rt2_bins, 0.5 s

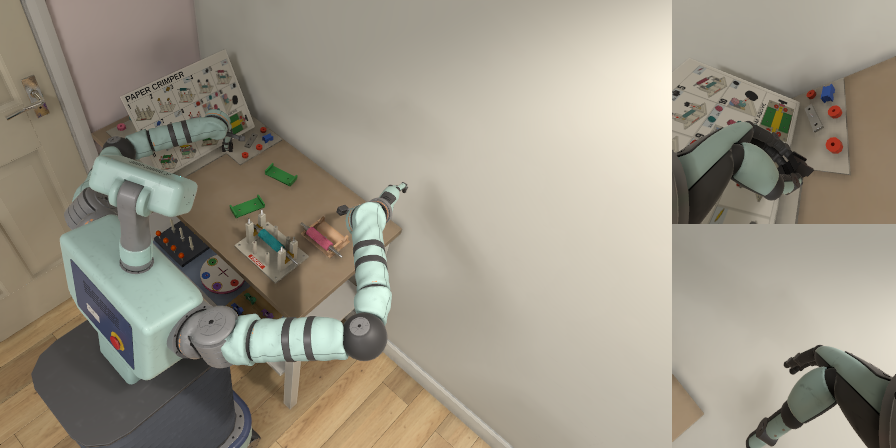R 647 -238 314, 47 7 -88, 87 13 48, 81, tips 13 -10 103, 18 89 104, 3 90 105. L 626 414 74, 1 1 -100, -71 -70 -1, 15, tips 13 -25 104, 20 -52 105, 5 -53 105. Base. Camera -184 -692 1363, 50 38 -78, 68 -72 9

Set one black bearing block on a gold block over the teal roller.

0 128 128 128 128 128 128 0 128 128 128 128 128 128 128 128 128 103 91 140 127 128 57 255 128 128 128 128 128 128 128 128 128 128 128 128
